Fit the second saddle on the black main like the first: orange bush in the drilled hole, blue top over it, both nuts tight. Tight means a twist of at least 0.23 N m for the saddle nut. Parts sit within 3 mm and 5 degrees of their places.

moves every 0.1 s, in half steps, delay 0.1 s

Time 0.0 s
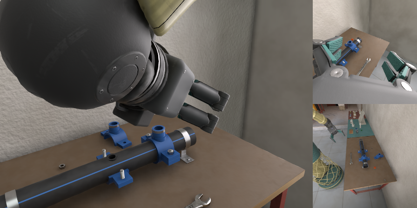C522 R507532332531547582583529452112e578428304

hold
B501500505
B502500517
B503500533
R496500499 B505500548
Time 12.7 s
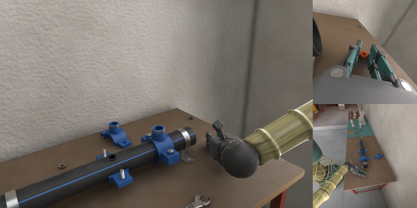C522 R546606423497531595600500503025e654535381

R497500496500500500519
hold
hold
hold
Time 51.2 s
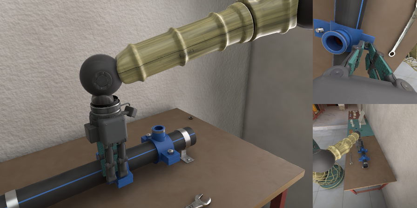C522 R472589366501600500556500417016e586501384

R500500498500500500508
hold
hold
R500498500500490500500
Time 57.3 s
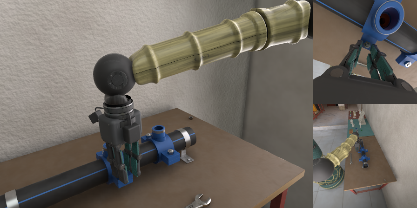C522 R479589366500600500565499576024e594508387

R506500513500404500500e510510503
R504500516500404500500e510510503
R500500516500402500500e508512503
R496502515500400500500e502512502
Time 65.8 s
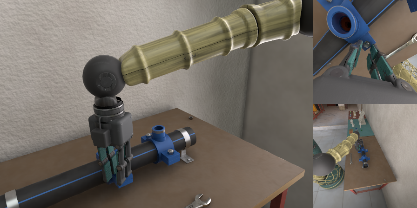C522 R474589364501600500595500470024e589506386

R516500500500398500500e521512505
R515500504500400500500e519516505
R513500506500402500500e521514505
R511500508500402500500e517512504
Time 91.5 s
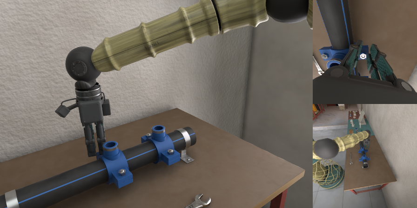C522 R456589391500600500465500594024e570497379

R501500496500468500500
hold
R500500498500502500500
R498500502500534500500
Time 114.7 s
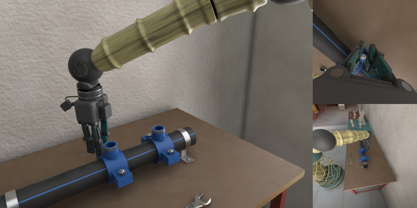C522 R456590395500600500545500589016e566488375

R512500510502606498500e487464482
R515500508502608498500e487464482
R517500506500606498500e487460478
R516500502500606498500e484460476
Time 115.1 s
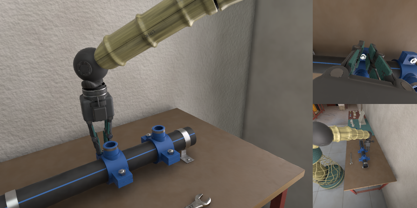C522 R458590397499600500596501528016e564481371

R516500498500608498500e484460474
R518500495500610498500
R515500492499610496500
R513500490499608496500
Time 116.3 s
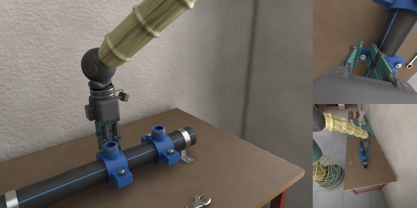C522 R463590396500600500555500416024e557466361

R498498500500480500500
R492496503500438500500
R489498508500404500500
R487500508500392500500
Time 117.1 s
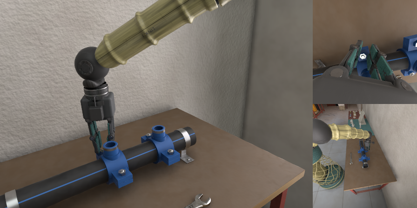C522 R459589397501600500599499515024e563478370

R485500492500392502500
R488500490500392500500
R490500487500394500500
R492500485500394500500
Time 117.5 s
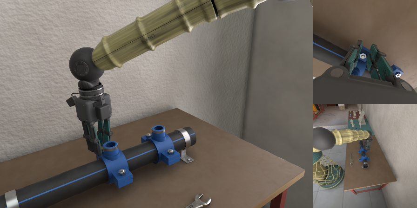C522 R456589395500600501557499583024e565486374

R496500484500394500500
R500500484500392500500e512520510
R504502483500394500500e514518510
R506504483498400500485e516522512
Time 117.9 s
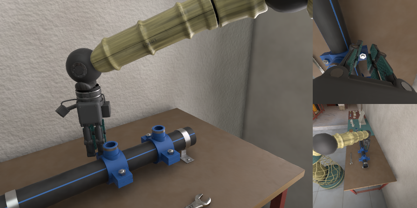C522 R455589392500600501479499598024e567492377

R504504489498438500500
hold
hold
R500502500500508500500
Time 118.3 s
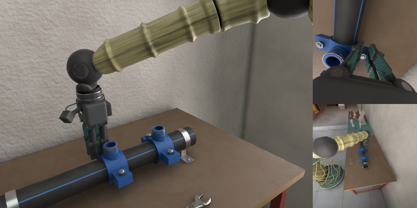C522 R456590391499600500444500583016e570495378

R497502505500546500500
R496502511500586498500
R498502514500604498500
R500502516500610500500
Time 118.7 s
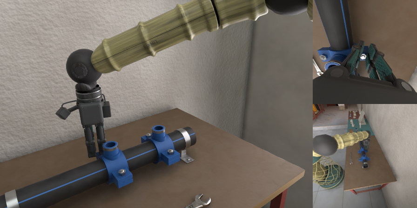C522 R455590392500600500484500599016e568493377

R504502516502612500500
R506502515502612500500
R510502513500610498500e487466484
R512502510500608498500
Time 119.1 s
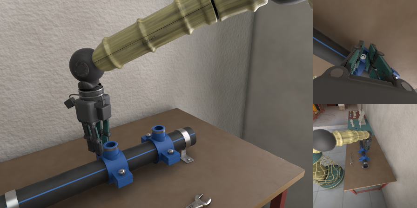C522 R456590396499600500564500577016e566488375

R515502508502610498500
R517502506502610498500
R516502502500610498500
R516502500500610498500
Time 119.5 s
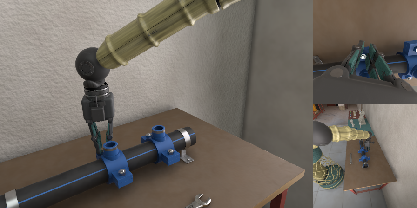C522 R459590397499600500600501504016e564480371

R516502496499610496500e477454467
R515500494499604496500
R509500495501570496500
R504500497502530498500
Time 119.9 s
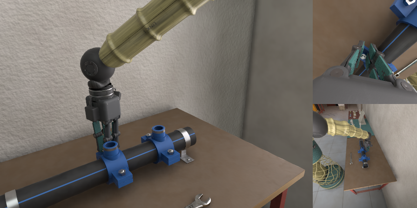C522 R462590396500600500575500434016e561471366

hold
hold
R500500500500504500510
hold
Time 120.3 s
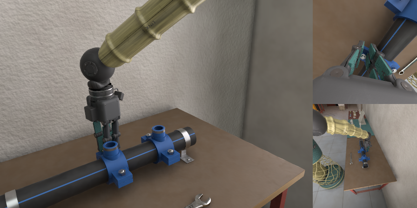C522 R463590396500600500571500430016e560469364

R500500500
hold
hold
R500492500
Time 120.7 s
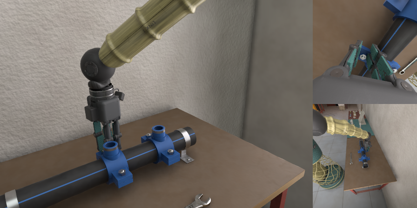C522 R463590396500600500570500429026e560469364

R500484500
R500466500
R500450500502498502534
R500438500507492507500
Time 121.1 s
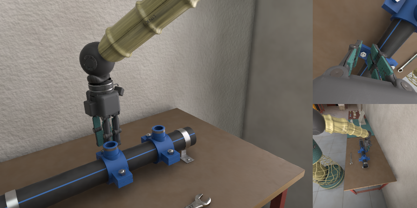C522 R463585396500600500570500429026e561468364

R498430500514486512540
R496428503521480517540
R495432505527474520540
R491438507534470523531
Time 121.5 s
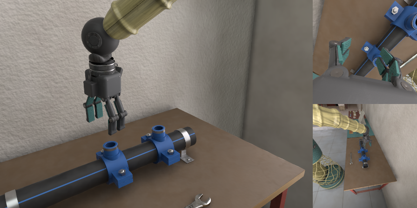C522 R462570397488599512578517439083e568457360

R489444510536470523500
R489452508533472519500
R489458508529476518500
R493470507522484513500
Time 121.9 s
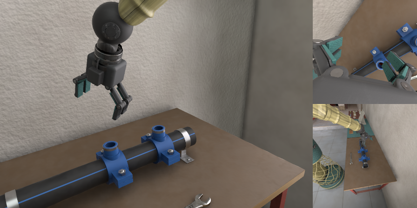C522 R460558399468589532584542465112e575444352

R497480505513490508500
R498490500507494505500
hold
R500502500
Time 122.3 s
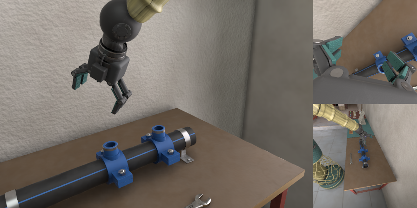C522 R459555399460584537583550476112e575438347

hold
hold
hold
hold
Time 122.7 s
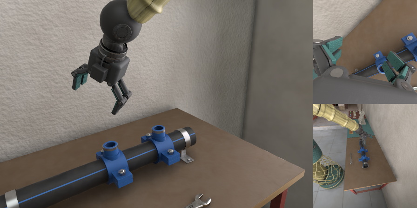C522 R459555399460584537583550475112e575438347

hold
hold
hold
hold
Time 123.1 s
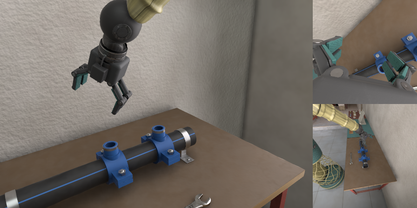C522 R459555399460584537583550475112e575438347

done
